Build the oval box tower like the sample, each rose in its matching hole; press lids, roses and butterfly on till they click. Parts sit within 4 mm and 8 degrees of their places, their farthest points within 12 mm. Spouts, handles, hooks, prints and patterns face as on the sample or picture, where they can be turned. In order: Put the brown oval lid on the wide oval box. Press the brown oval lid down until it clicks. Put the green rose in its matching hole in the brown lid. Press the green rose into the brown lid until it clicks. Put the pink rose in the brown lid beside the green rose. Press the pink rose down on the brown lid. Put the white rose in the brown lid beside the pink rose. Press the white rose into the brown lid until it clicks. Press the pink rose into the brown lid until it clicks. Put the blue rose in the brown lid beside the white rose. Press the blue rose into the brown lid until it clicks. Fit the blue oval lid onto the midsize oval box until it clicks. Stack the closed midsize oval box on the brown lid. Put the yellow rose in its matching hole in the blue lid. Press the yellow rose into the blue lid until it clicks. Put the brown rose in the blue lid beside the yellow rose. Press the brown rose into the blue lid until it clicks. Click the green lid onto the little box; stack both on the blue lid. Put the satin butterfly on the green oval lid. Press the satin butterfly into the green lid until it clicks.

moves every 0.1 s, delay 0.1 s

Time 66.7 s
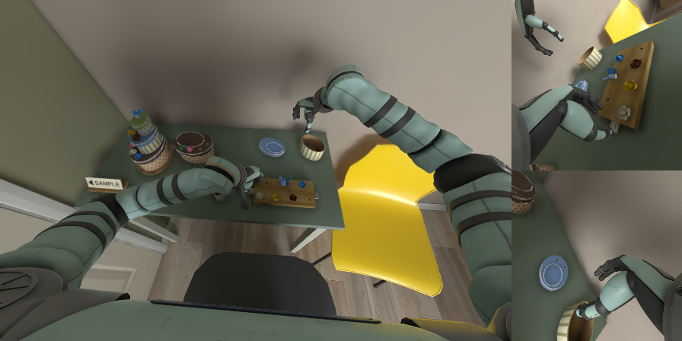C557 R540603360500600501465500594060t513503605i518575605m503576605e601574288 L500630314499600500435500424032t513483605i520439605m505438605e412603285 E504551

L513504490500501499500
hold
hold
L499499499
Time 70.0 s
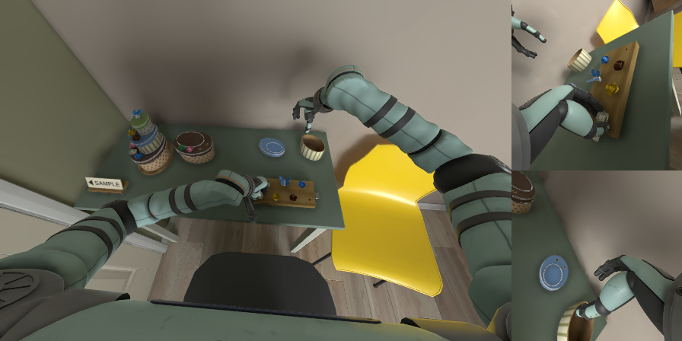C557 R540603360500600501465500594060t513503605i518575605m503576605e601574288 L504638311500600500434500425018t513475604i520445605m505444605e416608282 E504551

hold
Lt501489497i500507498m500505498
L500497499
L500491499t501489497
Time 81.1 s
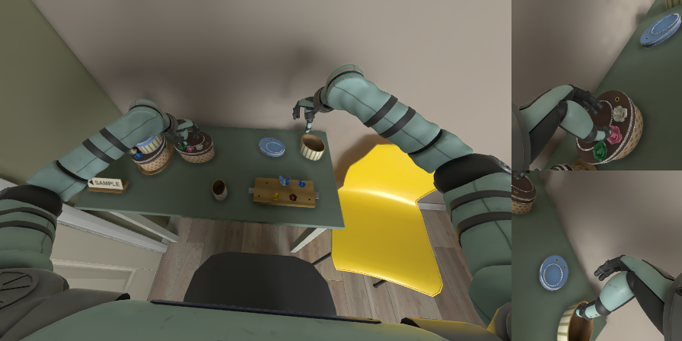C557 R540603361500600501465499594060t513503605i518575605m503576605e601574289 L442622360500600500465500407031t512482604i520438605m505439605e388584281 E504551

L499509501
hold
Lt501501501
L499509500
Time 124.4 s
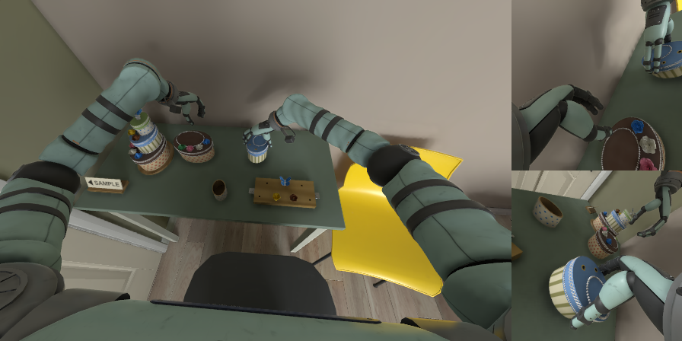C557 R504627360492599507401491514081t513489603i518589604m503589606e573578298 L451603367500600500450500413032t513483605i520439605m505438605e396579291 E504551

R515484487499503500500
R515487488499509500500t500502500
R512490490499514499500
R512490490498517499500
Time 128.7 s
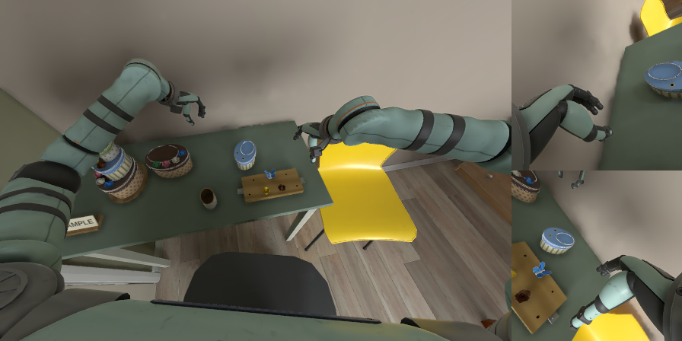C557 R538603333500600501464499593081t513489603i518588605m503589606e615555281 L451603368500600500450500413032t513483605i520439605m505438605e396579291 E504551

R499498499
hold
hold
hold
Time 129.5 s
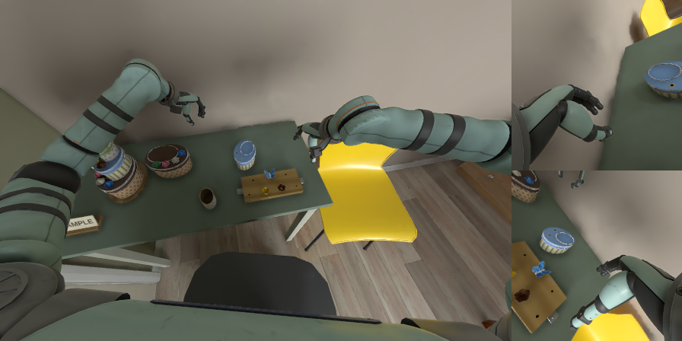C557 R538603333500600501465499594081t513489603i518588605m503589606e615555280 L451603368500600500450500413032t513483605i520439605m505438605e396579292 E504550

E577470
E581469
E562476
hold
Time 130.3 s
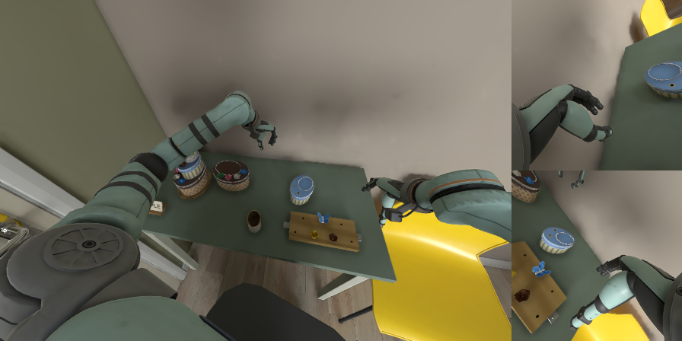C548 R575606309500600501504499600081t513489603i518588605m503589606e625558231 L508606375500600500420500439032t513483605i520439605m505438605e428582326 E527542

hold
L501499498i500499500
L505501495t500506500i500494500m500494500
L509503492500501500500t500511500i500488500m500488500
L510504491500505499500t500516500i500484500m500484500
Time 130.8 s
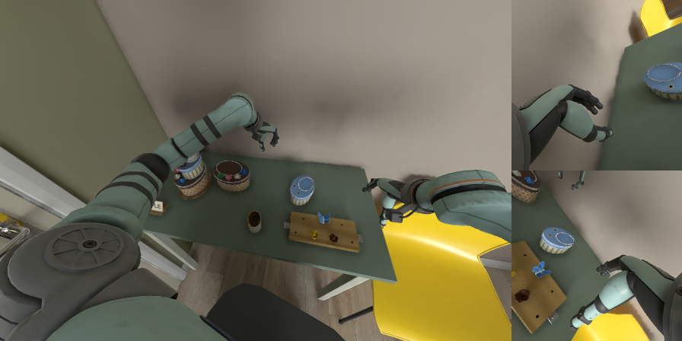C548 R575606309500600501504499600081t513489603i518588605m503589606e625558231 L509607374500600500420500440037t513486605i520436605m505436605e428583326 E527542

L510505492500510499500t500518500i500482500m500482500
L508505492501514498500t500518498i500483499m500482500
L508505492501516498500m500488500
L510507491500517498500
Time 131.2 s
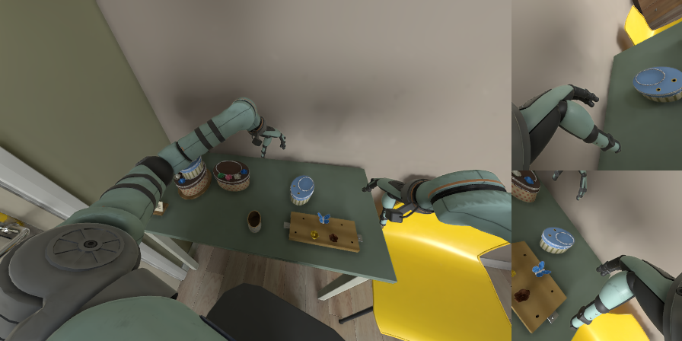C548 R575606309500600501504499600081t513489603i518588605m503589606e625558231 L513610371502600500411502454080t513506604i520414605m505414606e430585325 E527542

L512509491500517498500
L513510489500517498500
L515511487500517498500
L515512487501517498500
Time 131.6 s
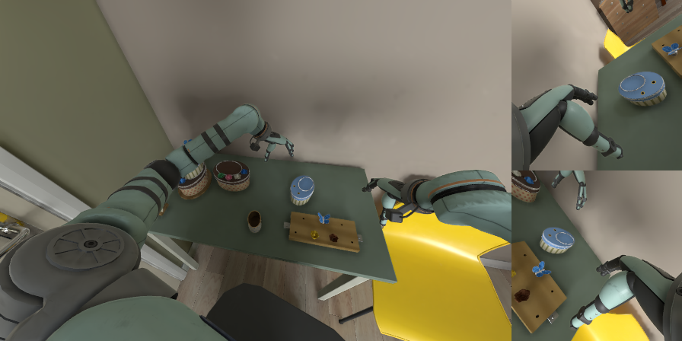C548 R575606309500600501504499600081t513489603i518588605m503589606e625558231 L519615366505600499402504478081t513510603i520411604m505411605e434588325 E527542

L515511488501516498500
L514510489500516498500
L512509490500517498500
L510508491500517498500
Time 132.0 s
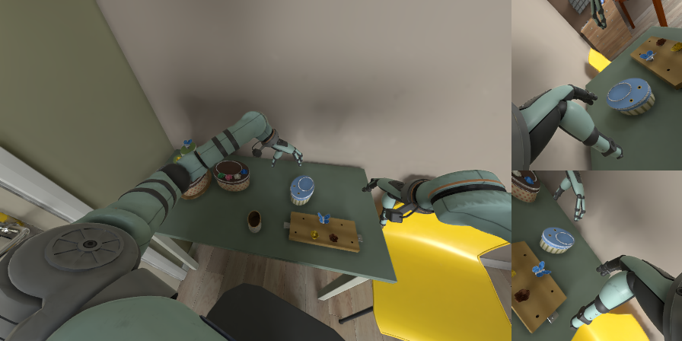C548 R575606309500600501504499600081t513489603i518588605m503589606e625558231 L526620362507600498400507504081t513510603i520411604m505411605e440591324 E527542

L508507492501516498500
L508506492501514498500
L509507492500511499500
L509509492500506500500
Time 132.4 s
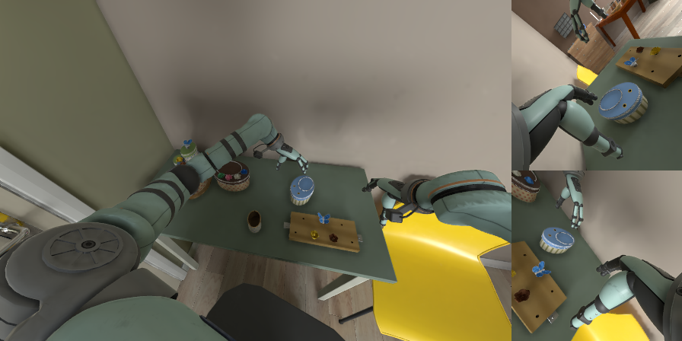C548 R575606309500600501504499600081t513489603i518588605m503589606e625558231 L530624358510599497404510527081t513510603i520411604m505411605e446593324 E527542

L509510492
L505506495
hold
hold
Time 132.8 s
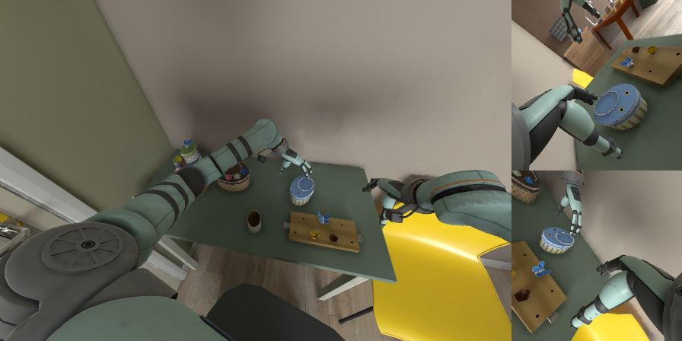C548 R575606309500600501504499600081t513489603i518588605m503589606e625558231 L533628356510599497405510530081t513510603i520411604m505411605e450594323 E527542

hold
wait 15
L503496496500501500500
L506495492500503500500
L508496489500509500500
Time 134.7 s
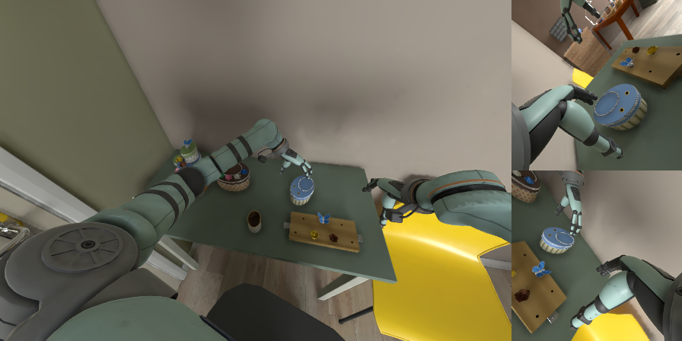C548 R575606309500600501504499600081t513489603i518588605m503589606e625558231 L533627356510599497405510530081t513510603i520411604m505411605e450594323 E527542

L510497487500514500500
L510497487500516500500
L509499488500516500500
L508501489500510499500
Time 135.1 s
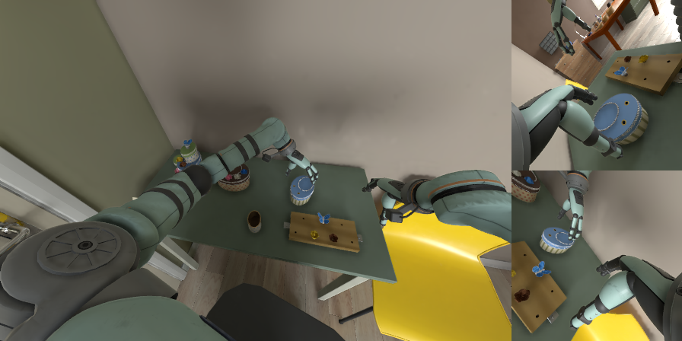C548 R575606309500600501504499600081t513489603i518588605m503589606e625558231 L537627351509599495412510547081t513510603i520411604m505411605e456593324 E527542

L506502491500504500500
L503501494
hold
hold
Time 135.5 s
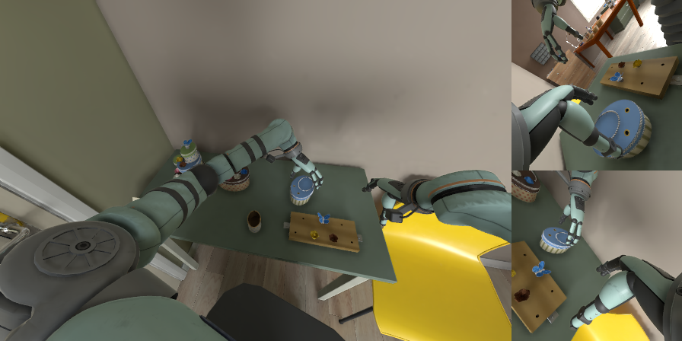C548 R575606309500600501504499600081t513489603i518588605m503589606e625558231 L540628347508599494417510556081t513510603i520411604m505411605e460592323 E527542

hold
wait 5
L498498500
hold
hold
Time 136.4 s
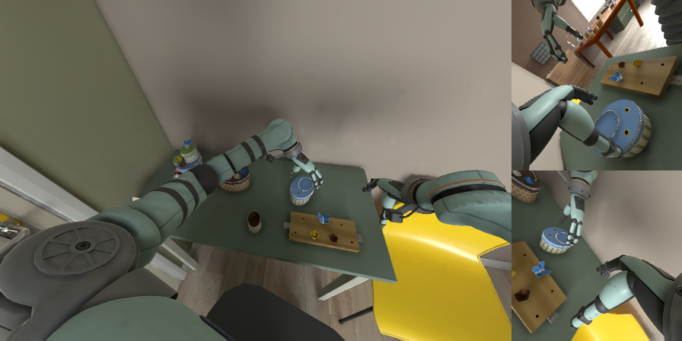C548 R575606309500600501504499600081t513489603i518588605m503589606e625558231 L540628347508599494417510555081t513510603i520411604m505411605e460592323 E527542

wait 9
L499504499
L499510499501500499500
L499512499
L500512500
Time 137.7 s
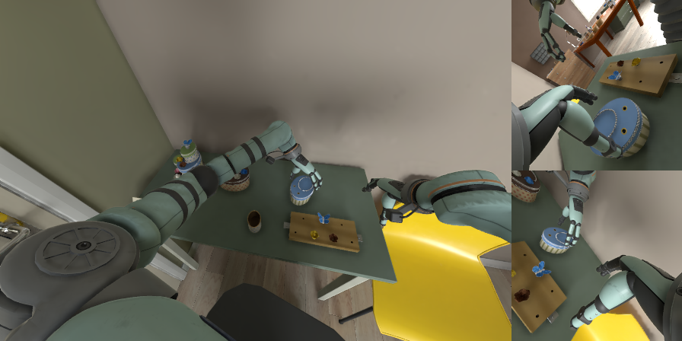C548 R575606309500600501504499600081t513489603i518588605m503589606e625558231 L540630347509599494417510555081t513510603i520411604m505411605e460594323 E527542

L500511499
L499509499
L499505499
hold
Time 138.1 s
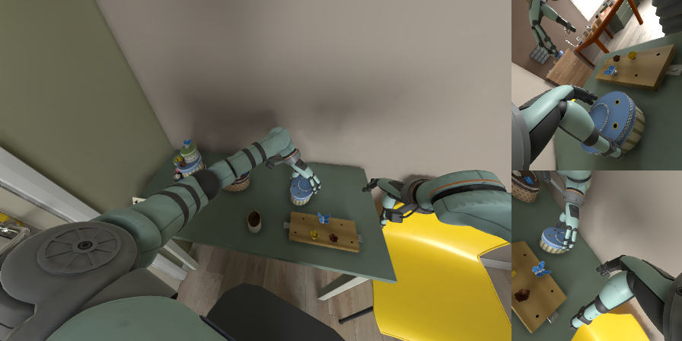C548 R575606309500600501504499600081t513489603i518588605m503589606e625558231 L540636348509599495417510556081t513510603i520411604m505411605e461596321 E527542

hold
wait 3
Lt500490502i500507501m500504500
Lm500505500
Lt500491501i500506500
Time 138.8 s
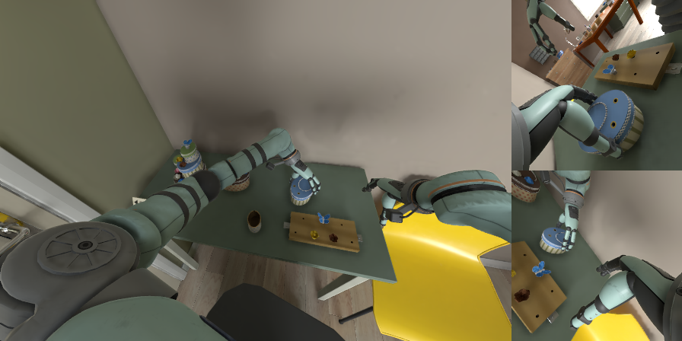C548 R575606309500600501504499600081t513489603i518588605m503589606e625558231 L540636348509599495417510555081t513509603i520413605m505411605e461596321 E527542

Lt500498501i500500501m500505500
Lt500496501i499503501m500501500
Lt500488502i499508502m500504501
Lt501480502i499513502m500507501
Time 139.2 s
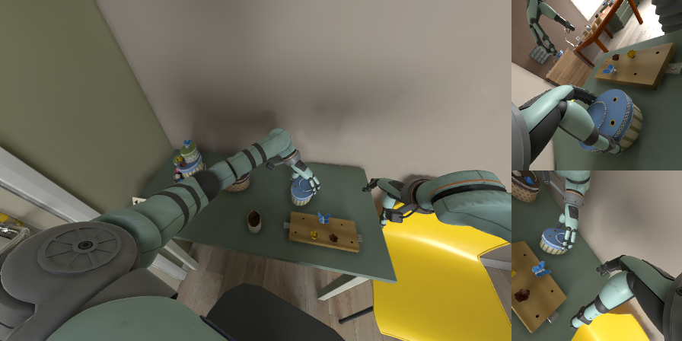C548 R575606309500600501504499600081t513489603i518588605m503589606e625558231 L540636348509599495417510555079t512506604i520413605m505415605e461596321 E527542

Lt501476501i499513501m500509500
hold
hold
Li499512501
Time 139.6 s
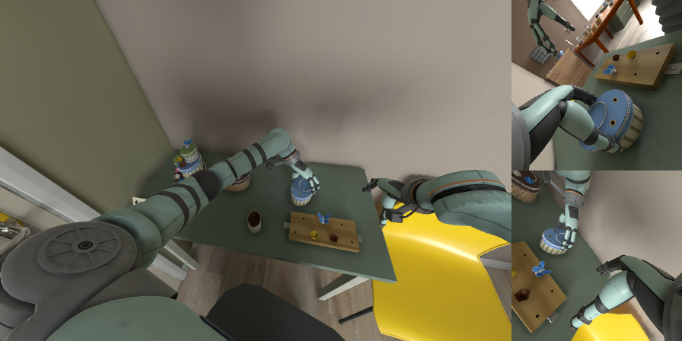C548 R575606309500600501504499600081t513489603i518588605m503589606e625558231 L540636348509599495417511555075t512504604i520416605m505416606e461596321 E527542

hold
hold
L499493499
L497487500t501480501
L489483503t501481501i499511502m500508500
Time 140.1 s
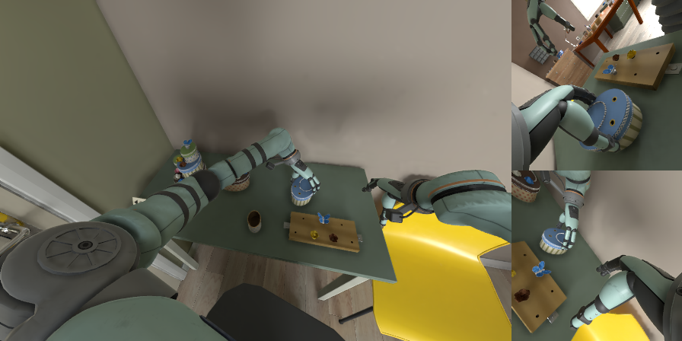C548 R575606309500600501504499600081t513489603i518588605m503589606e625558231 L540635348509599495417510555075t512503604i520416605m505416605e460596321 E527542

L482483505t500482501
L482486504499495500500i500510502m500507501
L486489503499489500500
L488491502500485500500
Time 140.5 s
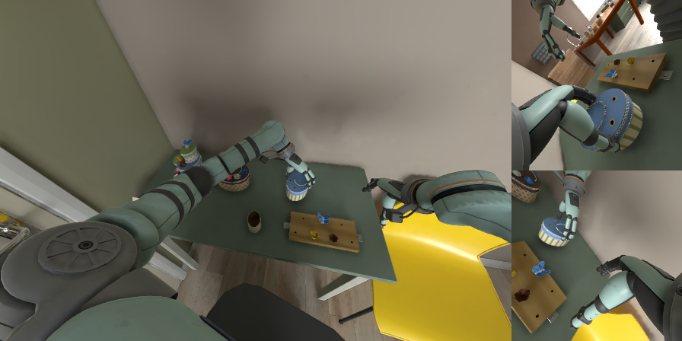C548 R575606309500600501504499600081t513489603i518588605m503589606e625558231 L534629350509599495416510553075t512503604i520415605m505416605e454594323 E527542

L486491503500483500500t501483502i499511502
L482489504500482500500
L478486505500482500500m500507500
L475484506500482499500e472501495
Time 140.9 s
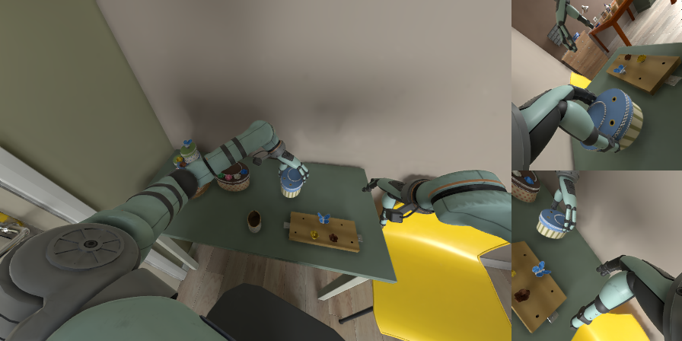C548 R575606309500600501504499600081t513489603i518588605m503589606e625558231 L528626351510599497405510530075t512504604i521416605m505416606e443595322 E527542

L474484507500482499500
L474484507499482500500
L474484507499483500500
L474484507500483500500
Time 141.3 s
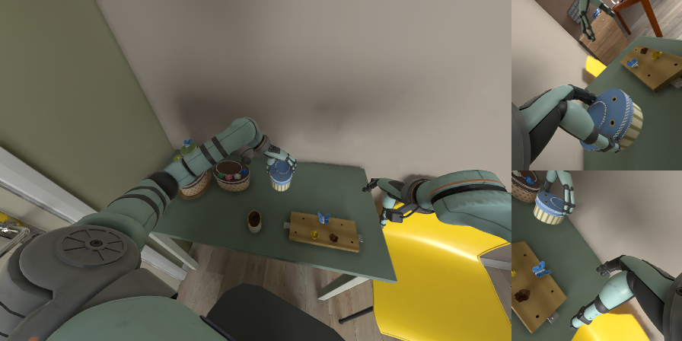C548 R575606309500600501504499600081t513489603i518588605m503589606e625558231 L517619355511599500401511502075t512504605i520416605m505416606e430594320 E527542

L474484507500482500500
L475483506500482500500
L475483506500482500500
L475484507500482500500
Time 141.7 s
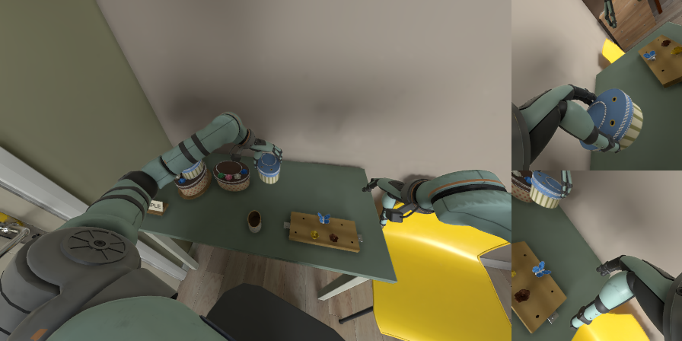C548 R575606309500600501504499600081t513489603i518588605m503589606e625558231 L506612359511599503404511475075t512504605i520416605m505416606e418590318 E527542

L475484507500482501500e483491494
L476484506500482500500
L478486506500483500500
L480488505500483500500
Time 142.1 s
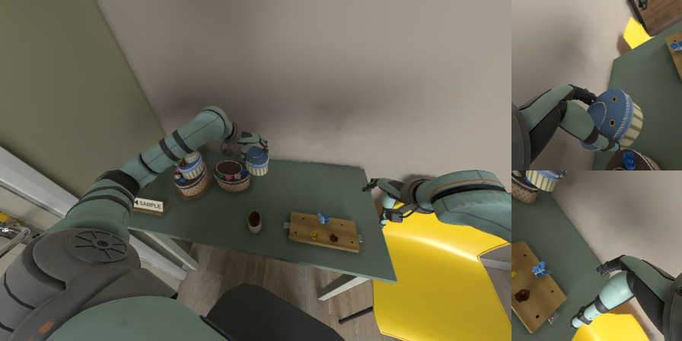C548 R575606309500600501504499600081t513489603i518588605m503589606e625558231 L495606362510599506414511450075t512504605i520416605m505416606e409586315 E527542

L481489504500482500500
L483490504500482500500
L485491504499482500500
L486493503500483500500
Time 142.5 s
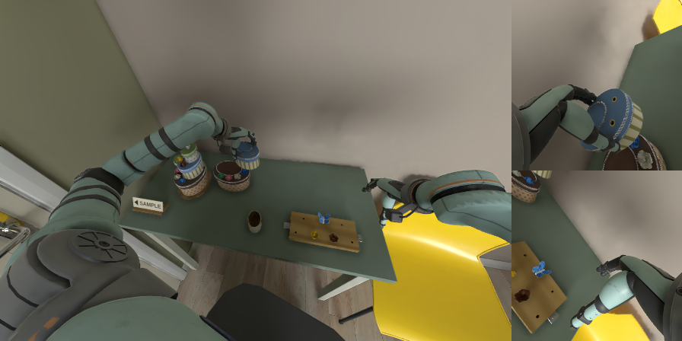C548 R575606309500600501504499600081t513489603i518588605m503589606e626558231 L487602365508599508431511428075t512504605i520416605m505416606e403581313 E527542

L487494503500483501500
L489495502500482501500
L488496503500483500500
L481499505500487500500
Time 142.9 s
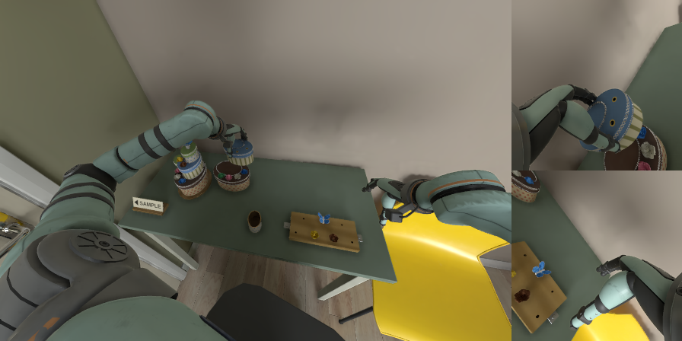C548 R575606309501600501504499600081t513489603i518588605m503589606e626558231 L481600367505599509453511412075t512504605i520416605m505416606e401577313 E527542

L474503507500492500500
L474514507500496500500
L478525506e492514486
L487525503
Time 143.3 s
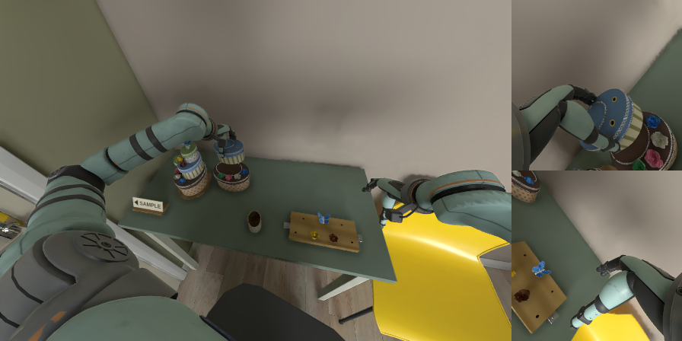C548 R575606309500600501504499600081t513489603i518588605m503589606e625558231 L471603371504599510466510407075t512504605i520416605m505416606e397576309 E527542

L496519500
L500510499
hold
hold
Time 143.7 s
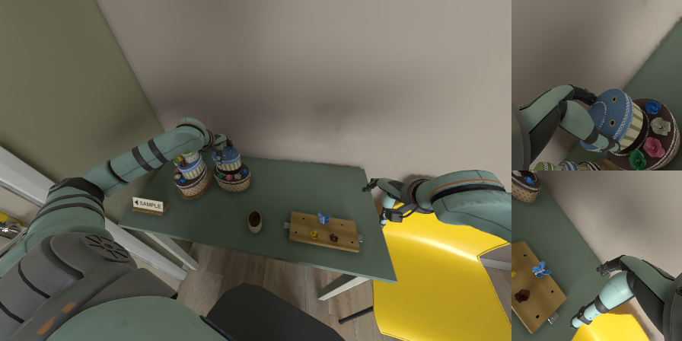C548 R575606309500600501504499600081t513489603i518588605m503589606e626558231 L468612372504599509466510407075t512504605i520416605m505416606e396581305 E527542

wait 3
L500498499
hold
Lt502483501
hold
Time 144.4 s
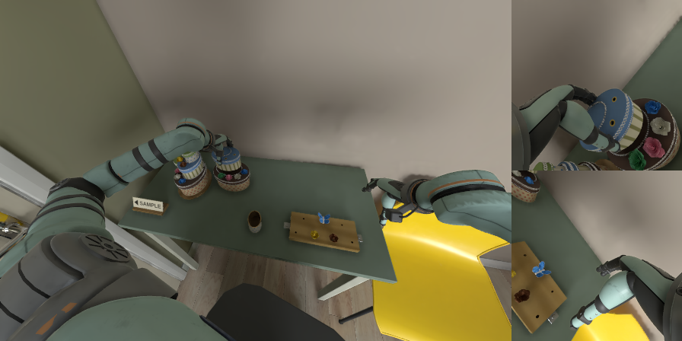C548 R575606309500600501504499600081t513489603i518588605m503589606e626558231 L468612372504599510466510407075t512504605i520416605m505416606e396581305 E527542

hold
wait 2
L501498498
hold
hold
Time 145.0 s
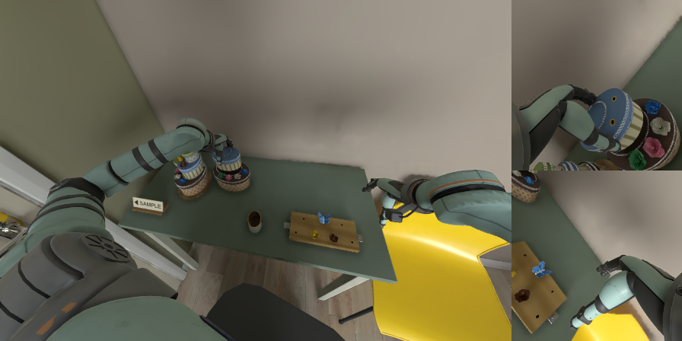C548 R575606309501600501504499600081t513489603i518588605m503589606e626558231 L468612372504599510466510407075t513504604i520416605m505416606e396581305 E527542

hold
L500502500501501504500t500483501
L500506502502501506500
L501509501501501504500
